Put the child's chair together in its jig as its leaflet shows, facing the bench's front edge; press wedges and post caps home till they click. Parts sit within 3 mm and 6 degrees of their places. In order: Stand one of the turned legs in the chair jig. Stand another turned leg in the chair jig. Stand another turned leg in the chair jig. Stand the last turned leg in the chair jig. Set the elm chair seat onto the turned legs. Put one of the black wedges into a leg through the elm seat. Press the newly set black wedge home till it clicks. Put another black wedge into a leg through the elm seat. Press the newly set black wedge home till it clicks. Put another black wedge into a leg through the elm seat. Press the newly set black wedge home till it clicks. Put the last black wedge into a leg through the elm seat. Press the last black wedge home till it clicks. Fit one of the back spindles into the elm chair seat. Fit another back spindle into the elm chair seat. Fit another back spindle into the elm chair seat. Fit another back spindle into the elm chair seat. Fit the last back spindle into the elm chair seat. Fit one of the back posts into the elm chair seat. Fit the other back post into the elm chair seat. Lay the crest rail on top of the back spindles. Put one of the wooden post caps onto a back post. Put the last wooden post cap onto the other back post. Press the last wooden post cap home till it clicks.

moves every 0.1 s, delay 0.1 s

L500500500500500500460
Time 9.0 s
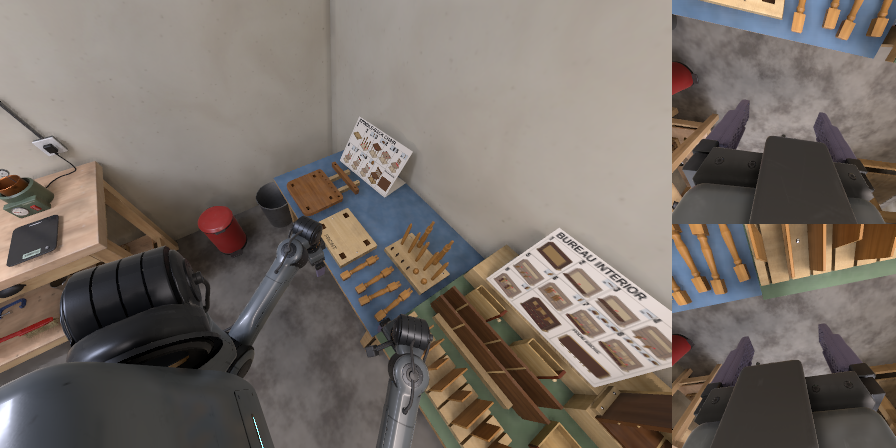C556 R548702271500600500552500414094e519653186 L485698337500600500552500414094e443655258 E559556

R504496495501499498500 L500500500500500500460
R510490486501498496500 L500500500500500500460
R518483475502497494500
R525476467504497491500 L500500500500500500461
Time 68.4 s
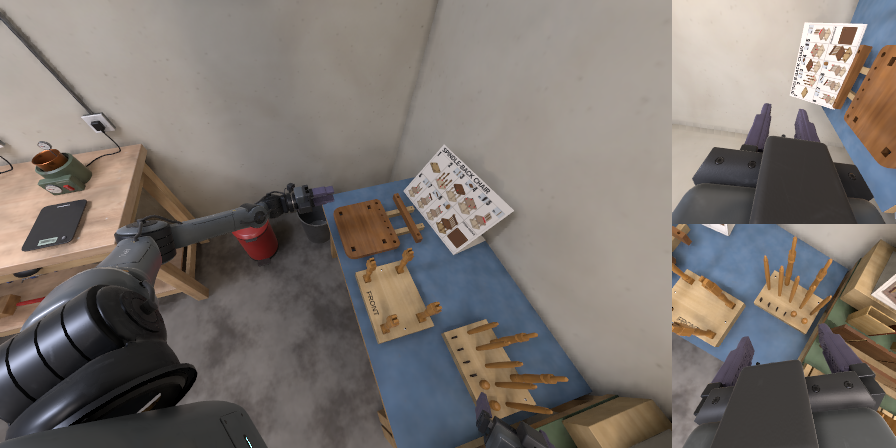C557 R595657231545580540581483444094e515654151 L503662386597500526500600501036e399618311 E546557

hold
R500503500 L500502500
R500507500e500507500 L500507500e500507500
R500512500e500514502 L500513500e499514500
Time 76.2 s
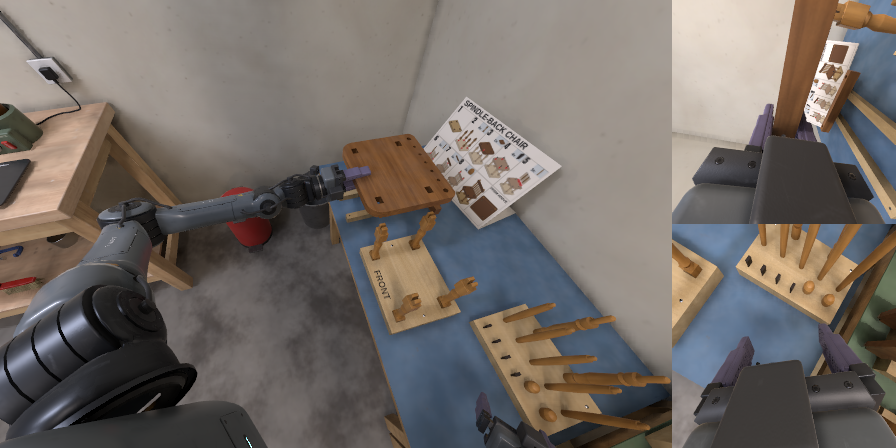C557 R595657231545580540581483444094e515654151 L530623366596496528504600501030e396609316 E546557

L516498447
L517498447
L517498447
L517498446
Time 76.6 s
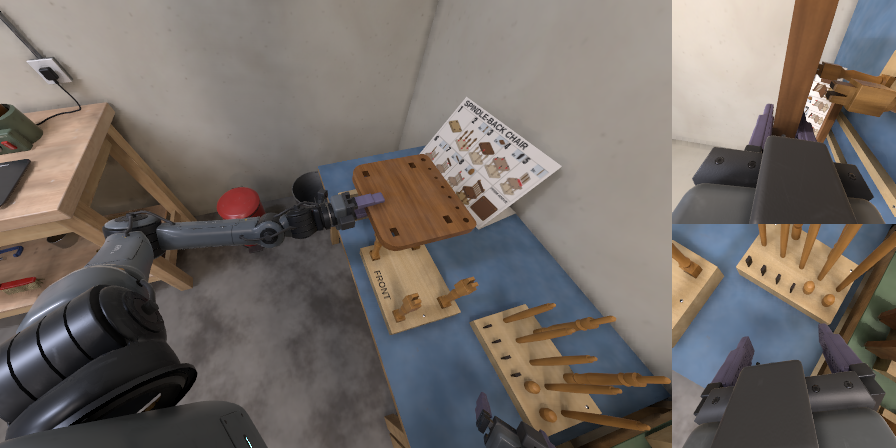C557 R595657231545580540581483444094e515654151 L537624343596496527504600501030e396615312 E546557

L517498447
L516498450e515529481
L514500455501501496500e515527480
L510505468
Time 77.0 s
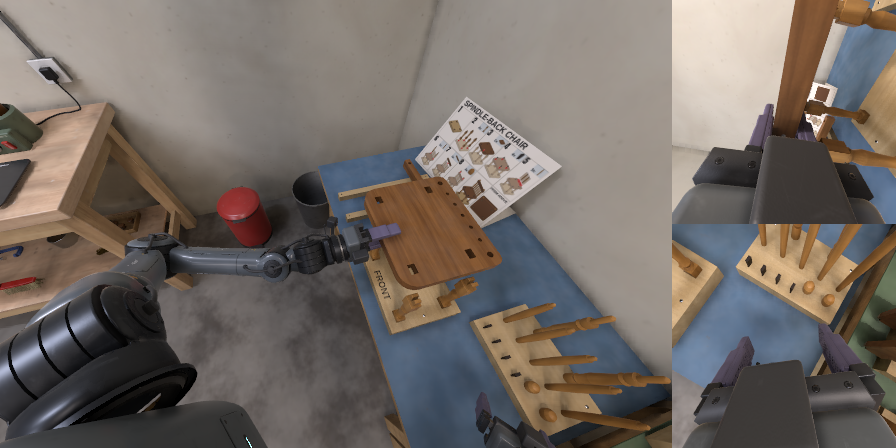C557 R595657231545580539581483444094e515654151 L544624320596496527504600501030e401627304 E546557

L506511483
L503511494
L501507500
L500502501
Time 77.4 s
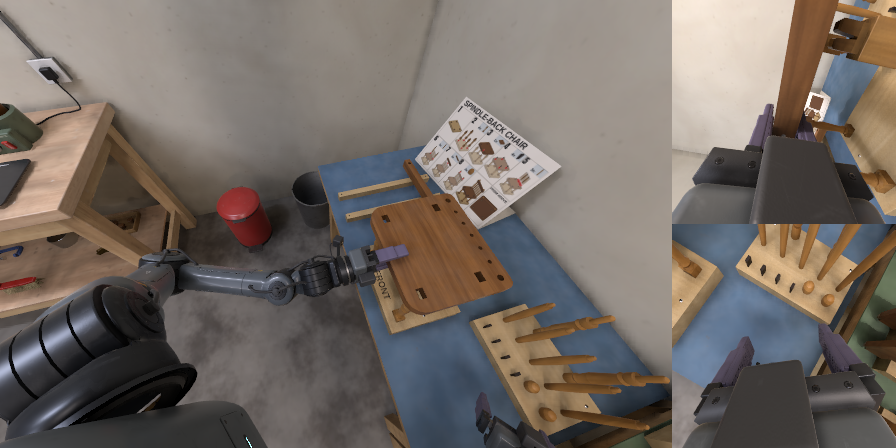C557 R595657231545580540581483444094e515654151 L547629310596495527505600502030e404633299 E546557

L501500500501500496500
L501498500501500495500
hold
L501496501501500496500
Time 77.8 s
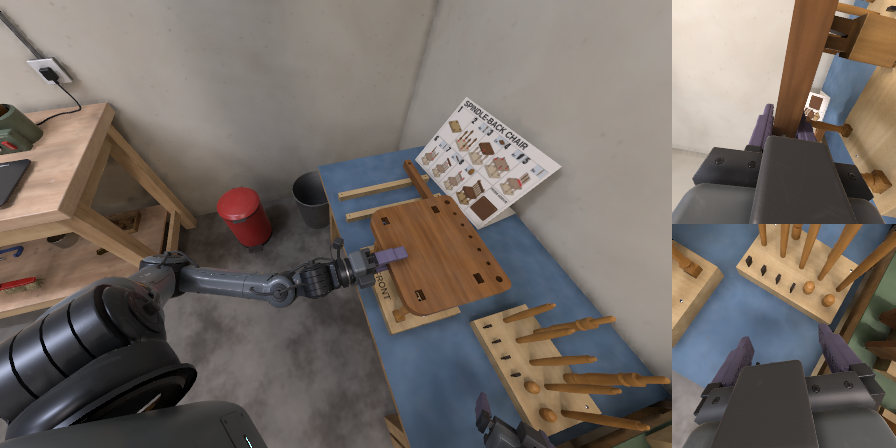C557 R595657231545580540581483444094e515654151 L547631310596493527506600502030e404634298 E546557

hold
hold
hold
hold
L500497501501500496500
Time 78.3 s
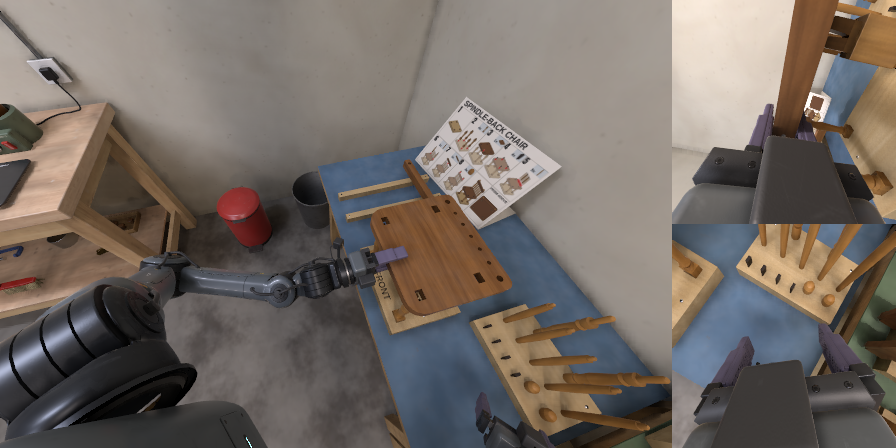C557 R595657231545580540581483444094e515654151 L547630310596493527507600502030e405634298 E546557

L501496501
hold
hold
L501496501
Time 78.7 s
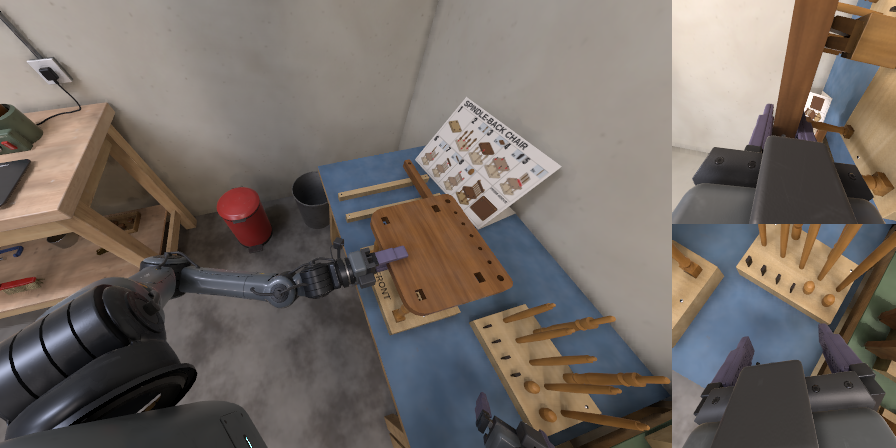C557 R595657231545580540581483444094e515654151 L547630310596492527507600502030e405634298 E546557

hold
hold
L501499501
L501502502501501496500
L501503501
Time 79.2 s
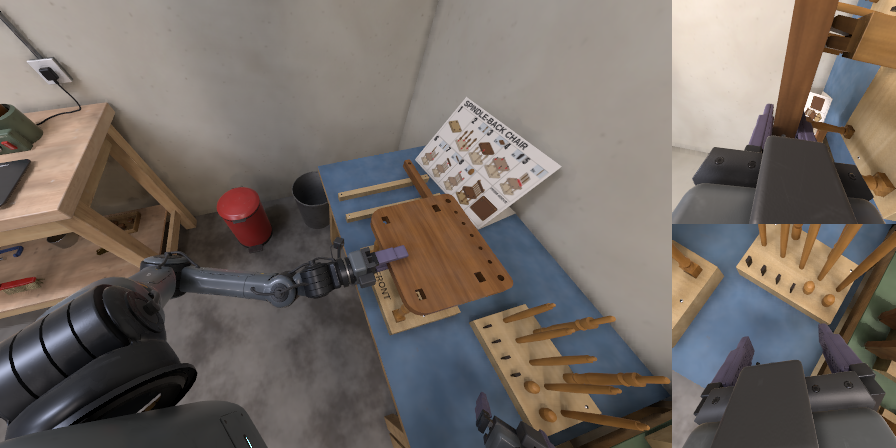C557 R595657231545580540581483444094e515654151 L547630310596492527507600502030e405634298 E546557

L500502501
L500502501
L501503501
L501503500
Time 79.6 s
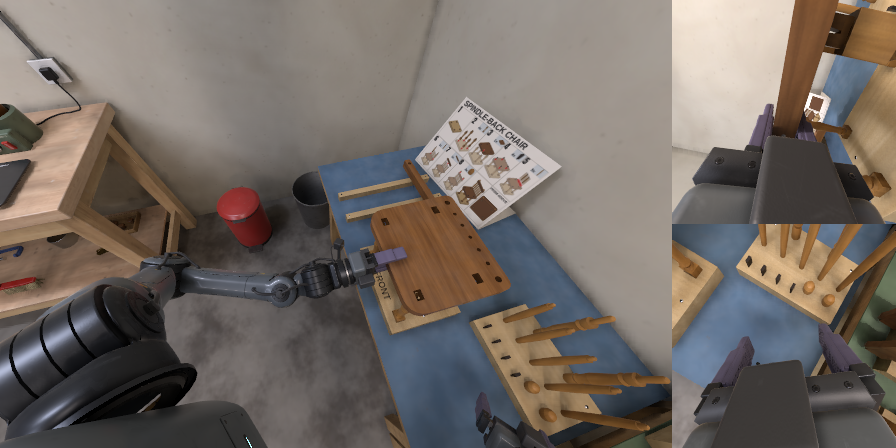C557 R595657231545580540581483444094e515654151 L547633311596492526508600502030e405634297 E546557

L501502500
L501502501
L500503501
L500503501
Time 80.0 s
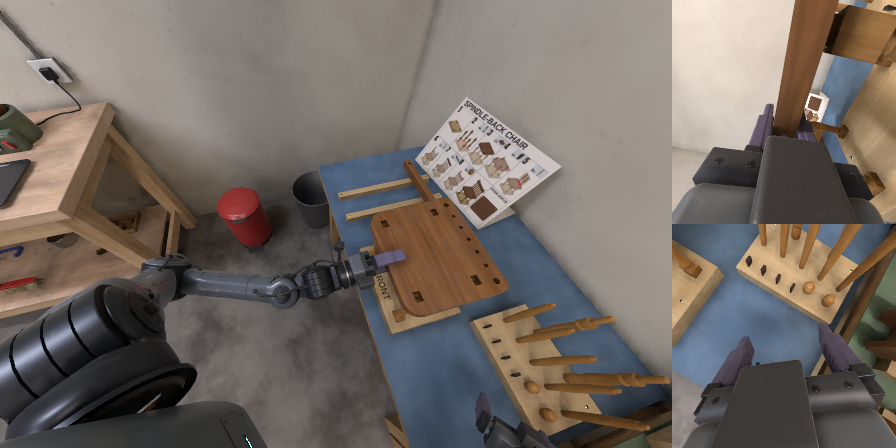C557 R595657231545580540581483444094e515654151 L547635311596492526508600502030e405635297 E546557

L501502501
L501501501
L501501501
hold
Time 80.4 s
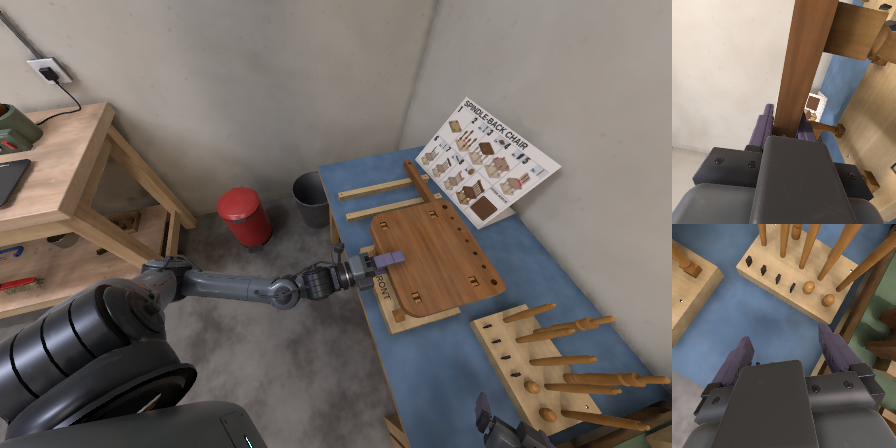C557 R595657231545580540581483444094e515654151 L547637311596492526508600502030e405636296 E546557

hold
L500500500500500500514
hold
hold
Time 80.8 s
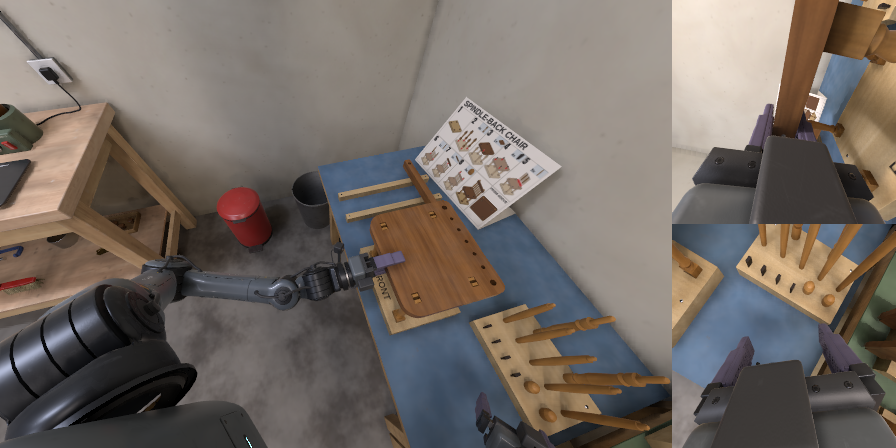C557 R595657231545580540581483444094e515654151 L547638311596493526507600502030e405635296 E546557

hold
hold
hold
hold
